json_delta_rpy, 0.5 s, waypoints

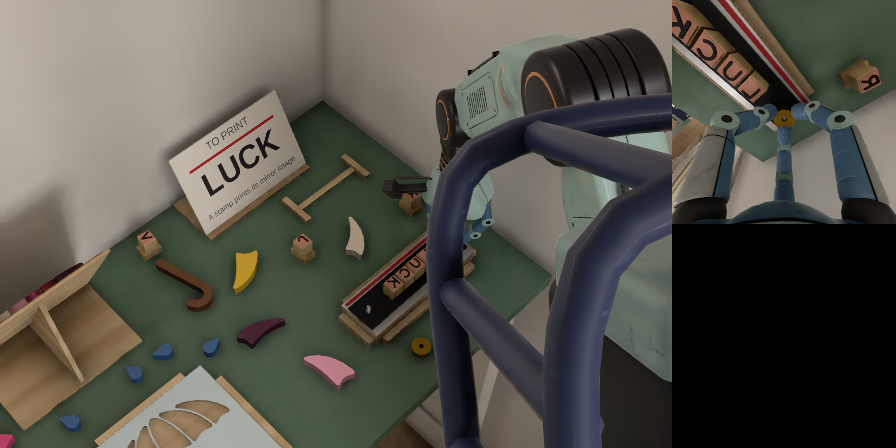R 448 -207 45, 0 0 -100, 40 -92 0, 20, tips 0 -18 146, 16 9 146, -15 9 146. Camera -45 441 1152, 45 -39 -80, -65 -76 1

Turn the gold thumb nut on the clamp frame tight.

{"arm": {"position": {"x": 0.2, "y": 0.1, "z": -0.1}, "rotation": {"roll": 0.1, "pitch": 0.0, "yaw": -41.2}, "grip": 0.04, "thumb": {"thumb_x": 0.0, "thumb_y": 13.7, "thumb_z": -6.8}, "index": {"index_x": -18.0, "index_y": -7.0, "index_z": -9.0}, "middle": {"middle_x": 16.9, "middle_y": -11.7, "middle_z": -9.9}}}
